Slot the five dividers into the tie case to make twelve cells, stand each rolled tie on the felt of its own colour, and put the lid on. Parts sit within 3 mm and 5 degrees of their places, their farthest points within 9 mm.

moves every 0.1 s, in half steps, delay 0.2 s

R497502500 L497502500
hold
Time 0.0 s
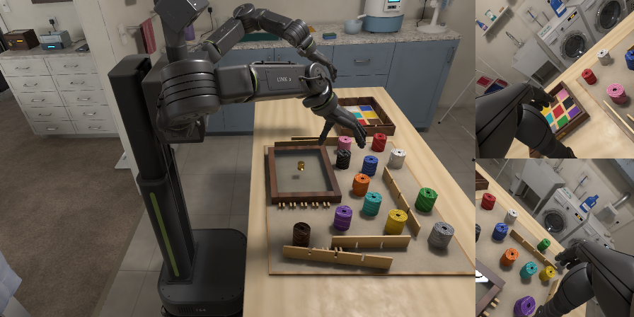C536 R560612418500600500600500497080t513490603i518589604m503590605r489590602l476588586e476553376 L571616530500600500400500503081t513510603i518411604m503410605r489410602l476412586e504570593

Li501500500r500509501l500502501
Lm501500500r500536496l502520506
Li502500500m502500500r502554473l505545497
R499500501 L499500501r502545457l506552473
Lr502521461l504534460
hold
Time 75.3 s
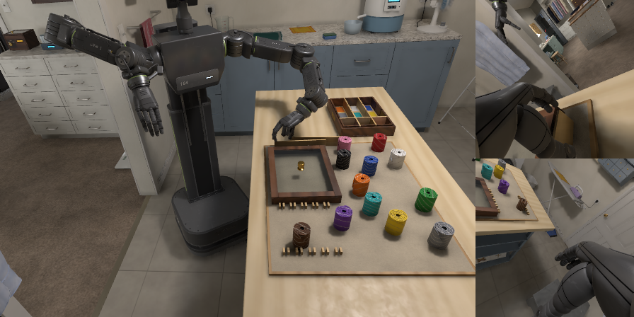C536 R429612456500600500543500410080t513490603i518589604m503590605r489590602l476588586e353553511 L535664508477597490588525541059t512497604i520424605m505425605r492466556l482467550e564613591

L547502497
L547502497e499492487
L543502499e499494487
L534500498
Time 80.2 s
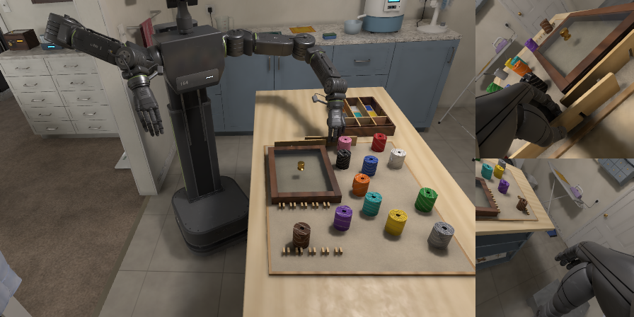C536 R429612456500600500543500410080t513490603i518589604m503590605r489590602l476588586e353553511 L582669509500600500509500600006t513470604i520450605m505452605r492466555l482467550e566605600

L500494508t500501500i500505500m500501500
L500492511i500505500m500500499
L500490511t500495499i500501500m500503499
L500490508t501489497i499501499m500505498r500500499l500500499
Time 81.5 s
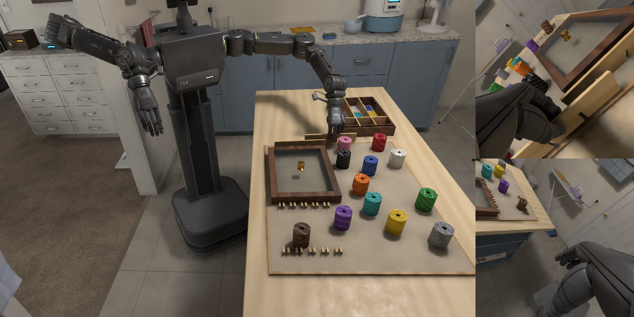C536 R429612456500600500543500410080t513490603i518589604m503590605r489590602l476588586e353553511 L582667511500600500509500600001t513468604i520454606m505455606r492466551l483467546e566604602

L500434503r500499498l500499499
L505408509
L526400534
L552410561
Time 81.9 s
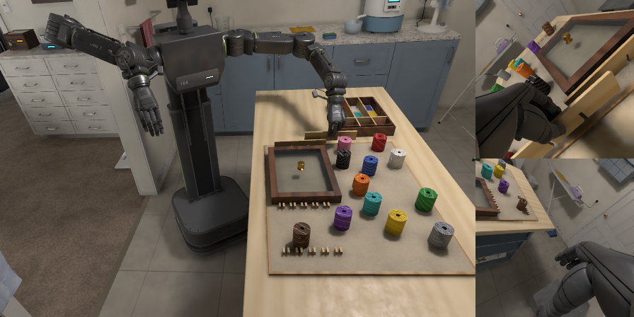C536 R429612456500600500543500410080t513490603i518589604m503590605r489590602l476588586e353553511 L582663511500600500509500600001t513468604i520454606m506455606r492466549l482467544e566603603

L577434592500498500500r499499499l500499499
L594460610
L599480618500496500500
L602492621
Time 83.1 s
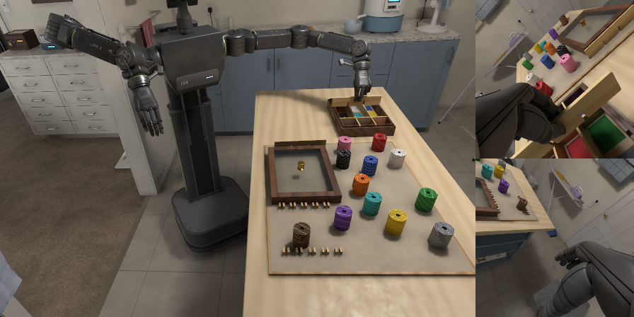C536 R429612456500600500543500410080t513490603i518589604m503590605r489590602l476588586e353553511 L619648553499600500505500600001t513468604i520454606m506455606r491465548l482465543e565599621

L512538519501498499500
hold
hold
hold
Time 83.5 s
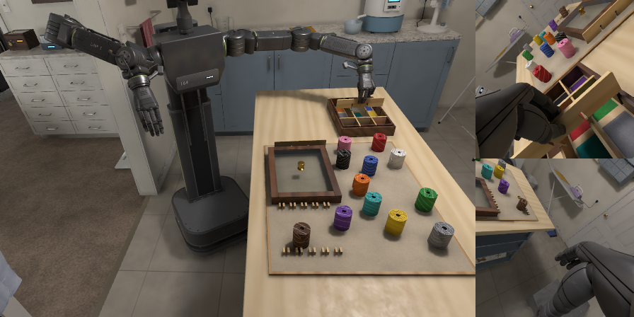C536 R429612456500600500543500410080t513490603i518589604m503590605r489590602l476588586e353553511 L626656561499600500504500600001t513468604i520454606m506455606r491465548l482465543e565601618

hold
hold
L499502499492502500500
L499504499484504501500
L499504499484504501500
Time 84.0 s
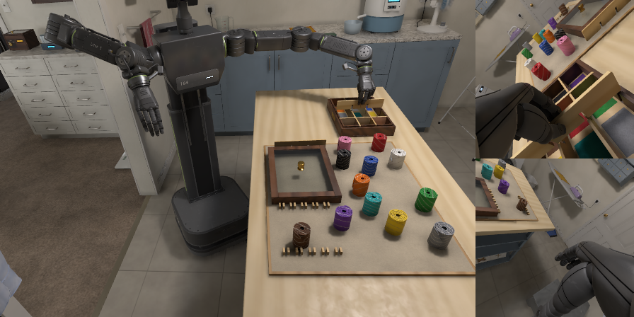C536 R429612456500600500543500410080t513490603i518589604m503590605r489590602l476588586e353553511 L626657561500600500503500600001t513468604i520454606m506455606r491465548l482465543e565601618

hold
hold
L499500501497500500500
hold
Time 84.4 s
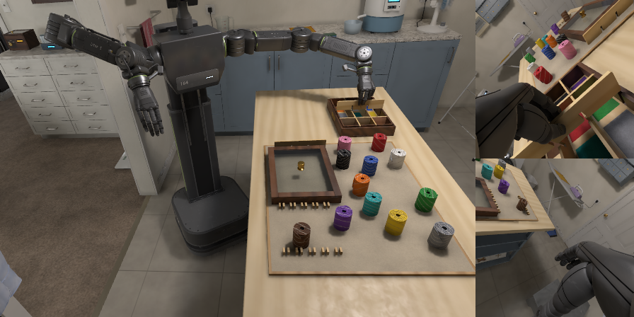C536 R429612456500600500543500410080t513490603i518589604m503590605r489590602l476588586e353553511 L626657560499600494505506600001t513468604i520454606m506455606r491465548l482465543e565602618

hold
hold
L500502503
L500504503499502501500
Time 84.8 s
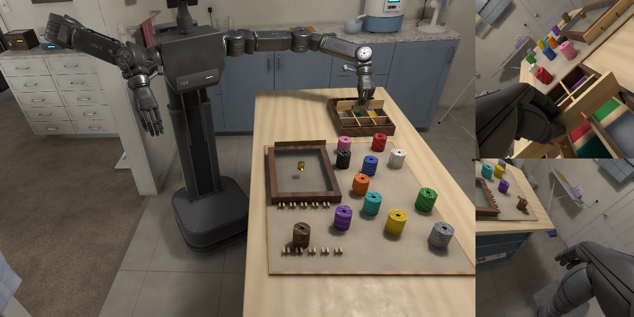C536 R429612456500600500543500410080t513490603i518589604m503590605r489590602l476588586e353553511 L626657560499600493505507600001t513468604i520454606m506455606r491465548l482465543e565602618

L498506504
L497506503
L499506501
L499506501
L499508501
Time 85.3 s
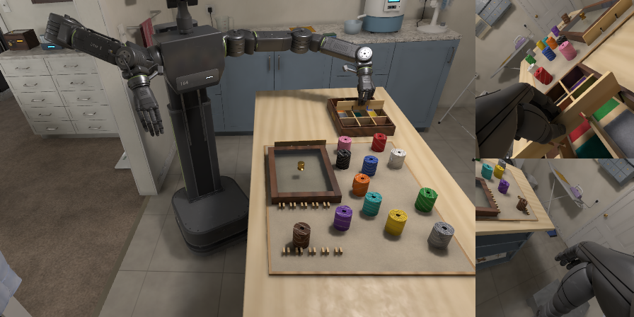C536 R429612456500600500543500410080t513490603i518589604m503590605r489590602l476588586e353553511 L626658561498600492506508600001t513468604i520454606m506455606r491465548l482465543e565602617

L499508501
L499510501
L499510501
Lt501490497m499507497r500499499
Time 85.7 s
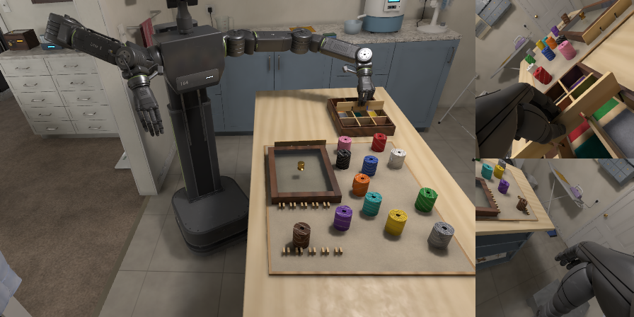C536 R429612456500600500543500410080t513490603i518589604m503590605r489590602l476588586e353553511 L626659561498600492506508600001t513468604i520454606m506455606r491465548l482465543e565603617

hold
hold
hold
Lt502482493i498508496m499509495r500500501
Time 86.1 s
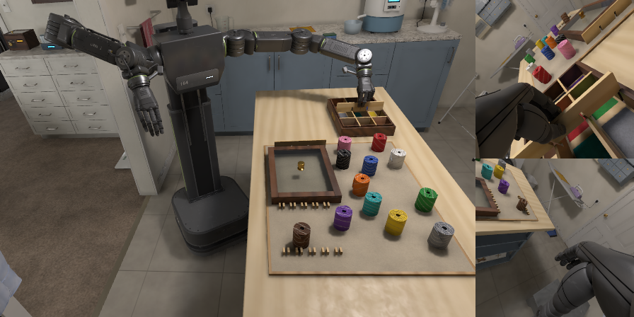C536 R429612456500600500543500410080t513490603i518589604m503590605r489590602l476588586e353553511 L626660561498600492506508600001t513468605i520455605m506455605r491464547l482465543e565603617

L497502500503500500500t504472487i497513494m498514492
L497502500504500499500t504469484i496514493m498515491
L497504500m497515491r500500499
L497508500
L496510501i493512494
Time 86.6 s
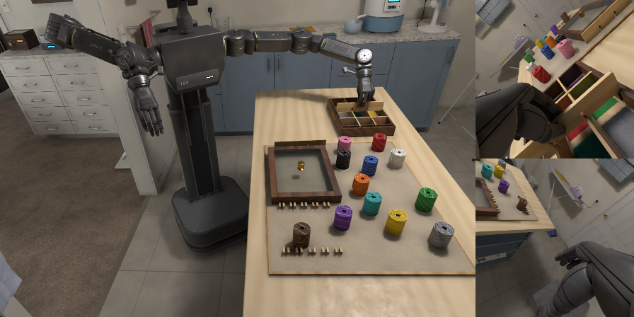C536 R429612456500600500543500410080t513490603i518589604m503590605r489590602l476588586e353553511 L626660560499600493506507600000t513468605i524456605m505456605r491464548l482465543e565603617

L497514500
L499514501
L499512501
hold
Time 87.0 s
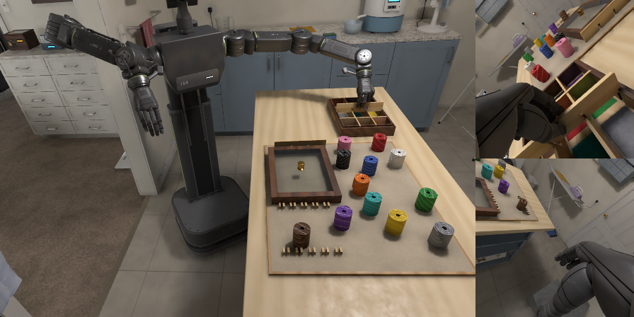C536 R429612456500600500543500410080t513490603i518589604m503590605r489590602l476588586e353553511 L626661560499600494506506600000t513468605i524457605m506457605r492464547l482465543e565603616

Lt504469484i492513493
hold
hold
L500504500503500500500
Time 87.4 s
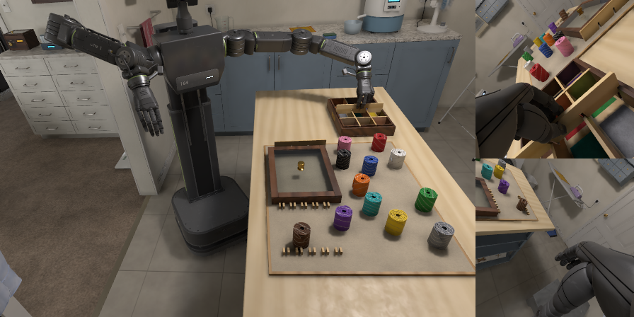C536 R429612456500600500543500410080t513490603i518589604m503590605r489590602l476588586e353553511 L626662560499600494506506600000t513468605i524457605m506457605r492464547l482465543e565604616

L501502499506500500500
L501502499508500500500
L501504499t505469483i492514492m498513492
L501506501
